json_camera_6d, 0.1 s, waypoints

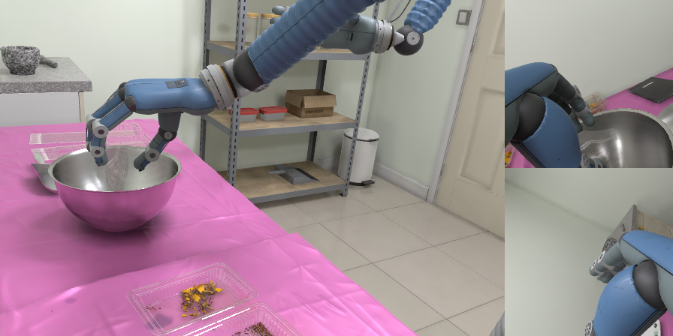R 130 -402 1162, -79 5 -61, -60 -26 76, 154, tips 26 -17 196, 37 167 199, 7 168 200, -22 168 194. L -264 -32 901, -53 79 31, 78 32 54, 61, tips 26 -31 198, 37 -118 200, 7 -118 199, -22 -119 194. Camera 466, 8 -93 -36
{"right": {"position": [0.130, -0.402, 1.162], "rotation": [0.118, -0.964, -0.238, -0.599, -0.260, 0.757], "gripper": 0.154, "thumb": [0.026, -0.017, 0.196], "index": [0.037, 0.167, 0.199], "middle": [0.007, 0.168, 0.200], "ring": [-0.022, 0.168, 0.194]}, "left": {"position": [-0.264, -0.032, 0.901], "rotation": [-0.328, -0.524, 0.786, 0.783, 0.316, 0.537], "gripper": 0.061, "thumb": [0.026, -0.031, 0.198], "index": [0.037, -0.118, 0.200], "middle": [0.007, -0.118, 0.199], "ring": [-0.022, -0.119, 0.194]}}

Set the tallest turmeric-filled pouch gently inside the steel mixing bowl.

{"right": {"position": [0.130, -0.402, 1.162], "rotation": [0.118, -0.964, -0.239, -0.599, -0.261, 0.757], "gripper": 0.154, "thumb": [0.026, -0.017, 0.196], "index": [0.037, 0.167, 0.199], "middle": [0.007, 0.168, 0.200], "ring": [-0.022, 0.168, 0.194]}, "left": {"position": [-0.234, -0.074, 0.880], "rotation": [-0.330, -0.516, 0.791, 0.788, 0.311, 0.532], "gripper": 0.060, "thumb": [0.026, -0.031, 0.198], "index": [0.037, -0.118, 0.200], "middle": [0.007, -0.118, 0.199], "ring": [-0.022, -0.119, 0.194]}}
